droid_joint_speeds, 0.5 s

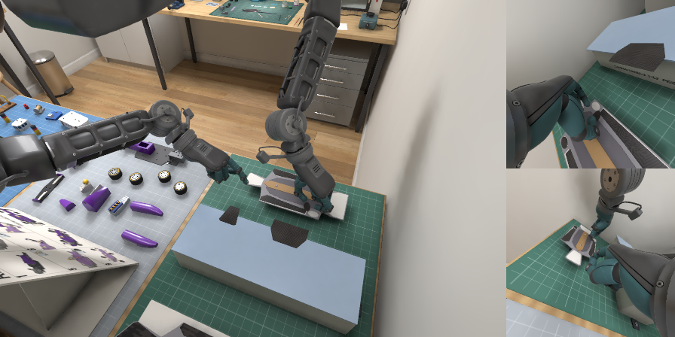R joints -25 27 -61 115 -59 -69 85, 200 -56 901, 19 -1 -98, 98 -7 19, 0, tips 33 78 95, 29 110 121, 6 40 64, -10 38 58. L joints 68 10 -125 88 17 -53 103, 440 -43 892, 1 1 -100, -94 34 -1, 12, tips 17 -28 106, 18 -66 107, 6 -44 74, -10 -40 66. Torso joints 731. Base. Camera 468 -461 1470, -27 62 -74, 92 38 -2

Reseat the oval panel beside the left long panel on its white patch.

[0.00, 0.00, 0.00, 0.00, 0.00, 0.00, 0.00, 1.00, 0.000, 0.000, 0.000, 0.000, 0.000, 0.000, 0.000, 0.000, 0.000, 0.000, 0.000, 0.000, -0.49, -0.10, 0.52, -0.18, -0.08, -0.85, 0.39, 0.87, 0.000, 0.000, 0.000, 0.000, 0.000, 0.000, 0.000, 0.000, 0.000, 0.000, 0.000, 0.000, 0.000, 0.000, 0.000, 0.000]
